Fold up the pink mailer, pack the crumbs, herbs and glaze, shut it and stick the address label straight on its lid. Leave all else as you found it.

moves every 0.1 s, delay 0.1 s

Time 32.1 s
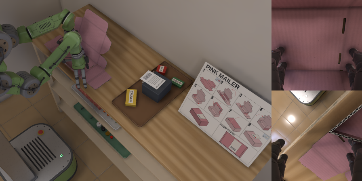C553 R430803502505599490496510599126t518426647i518574647m482574646r482426647e383749446 L411810557501600501432500574126t519574646i518426646m482426647r482573647e342749523

R484504503i500502499 Lm500503500
R496500498500499501500i500501499 Li500507503
R517493492501497501500i500500499 Lm500502500r500497502
R536488487500497500500 L496509500
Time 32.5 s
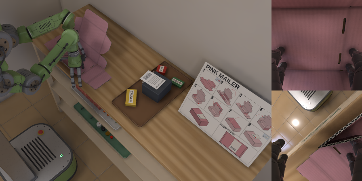C553 R425804504501599486495514599126t518426647i518576646m482574646r482426647e383748448 L411809557501600501432500573126t518574647i518426647m482426647r482573647e342749523

R545487483500498500500i500499500
R544487486499499501500i500498501 Lt500494502r500497501
R536489494497500502500
R523492500 Lt501494501
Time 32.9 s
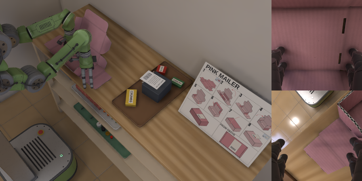C553 R440799498500599486492514599126t518426647i518575645m482574646r482426647e390745451 L411809557500600501432500574126t518574647i518426647m482426646r482574647e342749523

R509496501
hold
Lr500497501
Lt500494502
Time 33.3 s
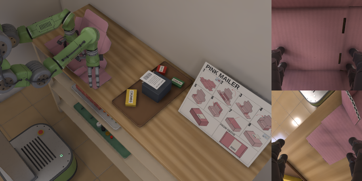C553 R448796498499599484492516598126t518426647i518574646m482574646r482426647e394743454 L411810557501600500432500574126t519574646i518426647m482426646r482574647e342749523

Li500506502r500497500
hold
R500501501
hold
hold
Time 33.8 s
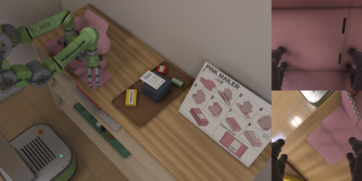C553 R448797498499599484492516598126t518426647i518574646m482574646r482426647e394743454 L411810557501600500432500574126t519574646i518426647m482426646r482574646e342749523

R500500500
hold
R502499501 Lr500497502
R511496501498500502500
R523494503497500503500
R538495510496500505500
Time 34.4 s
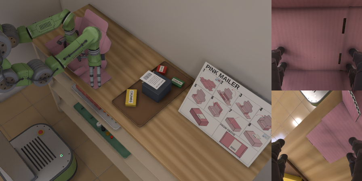C553 R452796498497598482492518598126t518426647i518574646m482574646r482426647e396742456 L411810557501600500432500573126t519574646i518426647m482426646r482574647e342749523

R547498516494500506500e550470535 Lm500501501
R543502520494500505500e549468536 Le497500499
R534506522496499504500e543470534 Le497499499
R524508523497499503500e536471531 Lt499494503r500497501e498499500
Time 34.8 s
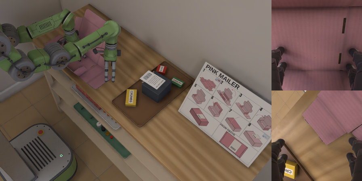C553 R468796504489596474490525596126t518426647i518574646m482574646r482426647e416730470 L411810557500600500432500574126t519574646i518426647m482426647r482574647e342749523

R512512522e524478525 Lm500502501e499499500
R499515519e509491516
R486512513501500499500e493506505 Lr500498501
R477506504e482518495
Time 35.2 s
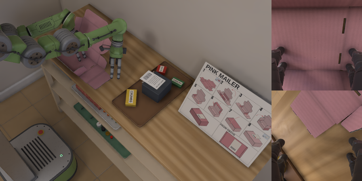C553 R473801514486595471489527595126t518426647i518574646m482574646r482426647e427721482 L411809557500600500432500573126t518574647i518426647m482426647r482574647e342748523

R474502492 Le498502500
R473499482
R472497480
R473496485500499500500
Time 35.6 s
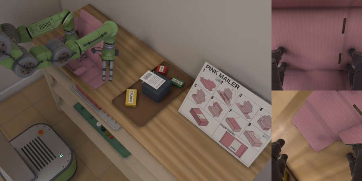C553 R462801509487595472489526596126t518426647i518574646m482574646r482426647e416730475 L411809557500600501432500573126t518574647i518426647m482426647r482574647e342748523

R475498492502495499500 Lt500495501m500502500
R477499498505491498500
R478501504506487496500 Li500505502
R477502510507483495500i500500501
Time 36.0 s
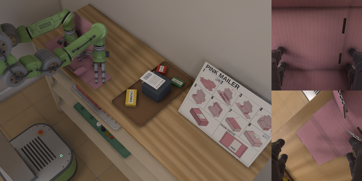C553 R452800507493597477481521596126t518426647i518574646m482574646r482426647e405736466 L411810557500600500432500573126t518574646i518426647m482426646r482574647e342748523

R476504516506481496500
R478505519505482497500 Lt500495502
R485506521504482497500
R493507521503482497500
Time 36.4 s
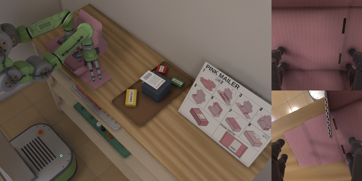C553 R443802514504599485456515589126t518426647i518574647m482572647r482426647e395741461 L411810557501600500432500573126t518574646i518426647m482426646r482574647e342748523

R500506520502483499500i500500499
R504504517501486500500m500503499 Lm500501501
R503502509501492500500 Lt500495502
Rm500503499
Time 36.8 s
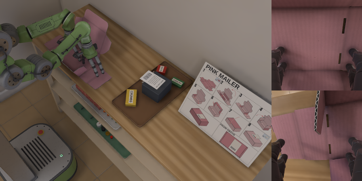C553 R443805522509599489437514577126t518426647i518574647m482573647r482426647e394742464 L411810557500600500432500573126t518574646i518426647m482426646r482574647e342748523

hold
Rm500502499 Lm500502501
Rm500502499
L496508500
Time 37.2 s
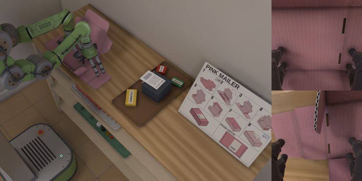C553 R443805522509599489437514576126t518426647i518574646m482574647r482426647e394742464 L411810557501600501432500573126t518574647i518426647m482426647r482574647e342748523

R494498503500498500500 L495497501
R486496507500496500500 L494480502499498500500
R481501505502495502500 L487465504501495500500t500499501i500503501m500501500r500499500
R482510499506495505500m500499500 L475458504503491500500t500503499i500497499m500499499r500501499
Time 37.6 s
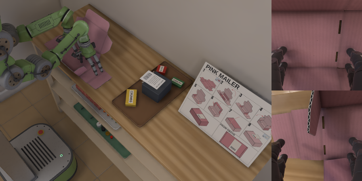C553 R439804524509599490434513574126t518426647i518574646m482575646r482426647e393742464 L410804557500600500431500572123t518569648i518430648m482427647r482572647e341748523

R488517495507497506500 L462465502504487500500t500504498i500496498r500502499
R495518497507499506500 L452476500505484500500
R499514499 L448484500506483501500i500498499
R499510499501500501500m500500501 L447487502506482501500t500501500
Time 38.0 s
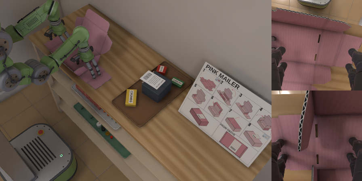C553 R435810523500600500430500572126t518426646i518574646m482574646r482425647e391745460 L393791558501600507418496557126t518573647i518427647m482426646r482574647e330750519

Ri500500501r500501500 L447492502505482500500i500499500
L447497502505482499500
L446502500504482498500
Rr500502501 L446508499502482496500
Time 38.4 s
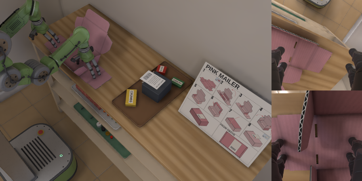C553 R435810523500600501430499572126t519425646i518574647m482574647r482425646e392745460 L370787558500599515406495533126t518574647i518426646m482426646r482574647e313753510

Rt500502501 L447513499502482494500
Rm500500499r500503501 L449516499502482494500
L470523499502487496500
Ri500500499 L499534500
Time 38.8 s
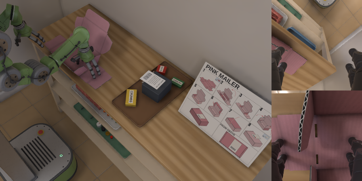C553 R435809523500600501430499572126t519425646i518574647m482574647r482425646e392745460 L348793557505598518400504508126t518574647i518426647m482426646r482574647e295755495

Rr500503501 L514533504
Rm500501500 L517523506
Rt499503502 L518511511
Rr500504502 L519503516
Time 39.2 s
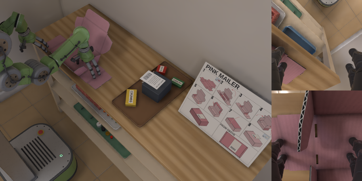C553 R435810524500600501430500572126t519425646i518574646m482574646r482425646e392745460 L353805559504598519400503505126t518574647i518426647m482426646r482574647e294757495

Ri500500501 L521498516
Rt499503501 L523497514
L524496509498500501500
Rt500503501 L524495504496500503500
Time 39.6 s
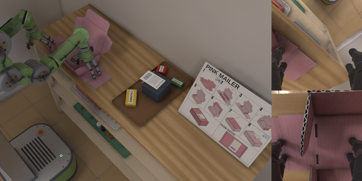C553 R435809523501600501430500572126t518425647i518574646m482574646r482425646e392745460 L361805565504598519400503506126t518574647i518427647m482426646r482574647e302758502

L525495498495500505500i500498499
Rt500504501 L525496492494500506500
Rr500504501 L524497485494500506500i500497499
Rm500500501 L521499479494500506500
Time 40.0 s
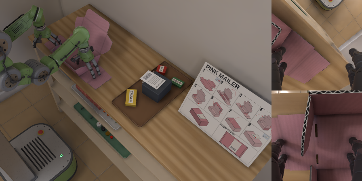C553 R435810523501600501430500572126t519425646i518574647m482574646r482426646e392745460 L372803563497599511400496506126t518574647i518428647m482426646r482574647e313757511

Rm500499501 L516501479493500507500
Rr500504502 L511502481493500507500i500497499
L506503483495500504500
Rt499504502i500499500 L502505485
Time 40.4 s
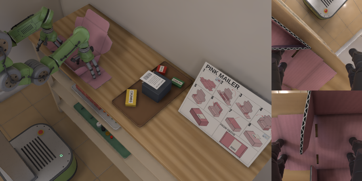C553 R435810523501600501430500572126t519426646i518575647m482575647r482426646e392745460 L378803554487599502401487506126t518574647i518425647m482426646r482574647e321755515

L500504489i500499499
hold
Ri500499501 Li500500499
Li500501500
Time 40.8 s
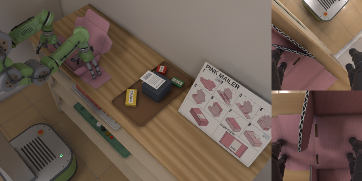C553 R435810523501600501430500572126t518425647i518574646m482574647r482426647e392745460 L378804550487599501401487506126t518574647i518424646m482426646r482574647e320755514

hold
Ri500498501m500498500 L500500501
Rt499505502 L497496512500501500500i500501501
Rt499505501i500498500 L493491527500503500500
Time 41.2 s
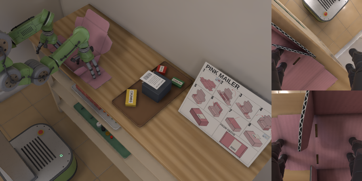C553 R435809523501600501430500572126t518426647i518574647m482574647r482426647e392745460 L378804551487599501401487507126t518574647i518425646m482426646r482574647e320755514

L488487540500503500500i500502501
L485486547
L489488543499501502500i500501500
R499509498r500505501 L497490534498500503500
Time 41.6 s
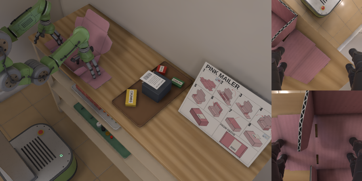C553 R435810523501600500430500572126t518426646i518575646m482574646r482426647e392745460 L373799568487599501401487510126t518574647i518426647m482426646r482574647e322753519

Rt500505502 L503491528498500503500
Ri500497502m500498501r500505502 L505492527498500504500
L507494527497500504500
L509497527497500503500
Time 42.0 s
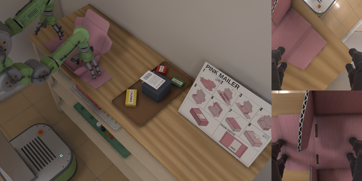C553 R435810523501600500430500572126t518426646i518575646m482575646r482426646e392745460 L373795581482598496402482511126t518574647i518426646m482426646r482574647e330748529

Rt499505503 L511499526498500503500
L511499526498500503500
L516502527497500504500e525476529
Rm500497502 L523506529496500505500e532464535
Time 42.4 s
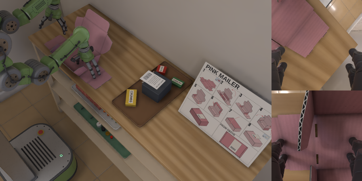C553 R435809523501600500430500572126t518426647i518574647m482574646r482426647e392745460 L377795593476597491403477511126t518574647i518426646m482426646r482574647e339741540

L526510526496500504500e534459535
Rt500505501 L524514514
L520515499t500499501i500502501m500502501r500499501
Ri500497501m500497501 L514512485t500495502i500508503m500508503r500493503
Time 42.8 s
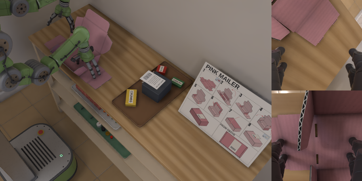C553 R435809524500600500430500572126t519426647i518574647m482574647r482426647e392745460 L387800601471595486405473513126t518574647i518426646m482426646r482574647e352725555

L505507477t500497500i500503500m500504500r500496500
Rt499506502 L492502474t500499500i500502501m500503501r500498501
L483499473t500503498i500497498m500497498r500504498
Ri500496502m500497501 L482498473t500497499i500502499m500501499r500499499
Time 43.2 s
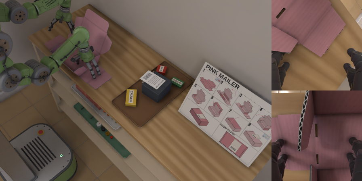C553 R435810524501600501430500572126t519426646i518574646m482574647r482426647e391746460 L388802593472595487404473512124t518571648i518431648m482431648r482569648e351731548

L486497474500502500500m500503499
L493498475501505498500t500495500i500504500m500504500r500497500
L499499476502509495500t500496500i500505500m500504500r500496500
L506501476503514493500t500496500i500504500
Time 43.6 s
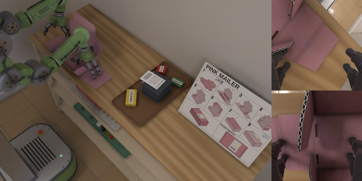C553 R435809523501600501430500572126t518426646i518574647m482574647r482426647e392746460 L382801581475596491404476517118t518567647i518433647m482434647r482568647e341740537

L512503475504517493500i500504500m500504500r500497500
L517504474504518494500t500498500r500497500
L520505475504518495500t500497500i500503500m500504500r500497500
Rt500506502 L521507482503518495500t500497500r500497500
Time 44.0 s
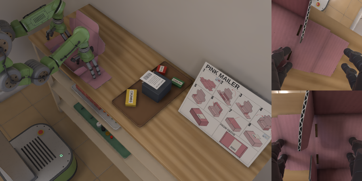C553 R435809523501600501430500572126t518426646i518574647m482574647r482426647e392745460 L388802570484599502409484539108t518563647i518439647m482439647r482563647e336746527

L521508490502518496500t500497500i500504500m500503500r500497500
L521506497501517498500t500497500r500497500
L518504496500515500500t500497500i500504500m500503500
Ri500495501m500496501 L510498487500512500500t500497500i500503500r500497500
